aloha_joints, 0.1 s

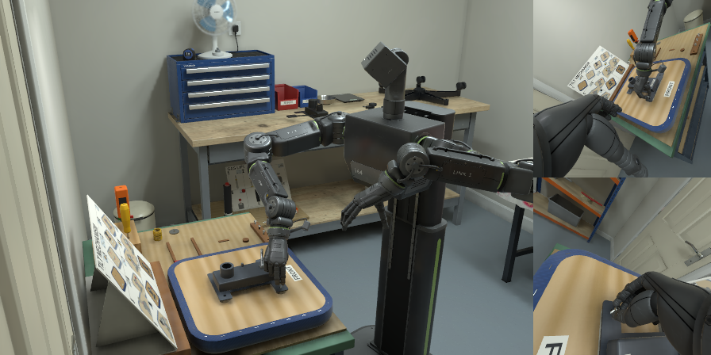R joints 84 21 -106 93 57 -42 43, 531 41 103, 0 0 -100, 70 71 0, 3, tips 12 33 105, 20 48 106, 5 48 106, -9 34 51, -18 34 46. L joints 125 79 -108 124 104 -63 0, 431 252 330, 0 0 -100, -71 70 0, 81, tips 13 10 103, 18 -89 104, 3 -90 105, -11 -90 102, -24 -88 86. Torso joints 732. Base. Camera 1275 1001 890, -55 -75 -36, -81 59 -1
[2.178, 1.387, -1.893, 2.157, 1.817, -1.098, -0.005, 1.00, 0.013, 0.010, 0.103, 0.018, -0.089, 0.104, 0.003, -0.090, 0.105, -0.011, -0.090, 0.102, -0.024, -0.088, 0.086, 1.462, 0.369, -1.847, 1.622, 0.995, -0.728, 0.752, 0.04, 0.012, 0.033, 0.105, 0.020, 0.048, 0.106, 0.005, 0.048, 0.106, -0.009, 0.034, 0.051, -0.018, 0.034, 0.046, 0.732, 0.000, 0.000, 0.000]

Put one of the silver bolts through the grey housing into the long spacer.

[2.179, 1.388, -1.893, 2.158, 1.817, -1.098, -0.005, 1.00, 0.013, 0.010, 0.103, 0.018, -0.089, 0.104, 0.003, -0.090, 0.105, -0.011, -0.090, 0.102, -0.024, -0.088, 0.086, 1.491, 0.371, -1.850, 1.636, 1.019, -0.735, 0.754, 0.00, 0.012, 0.039, 0.103, 0.019, 0.046, 0.104, 0.006, 0.045, 0.104, -0.009, 0.034, 0.051, -0.017, 0.034, 0.046, 0.732, 0.000, 0.000, 0.000]
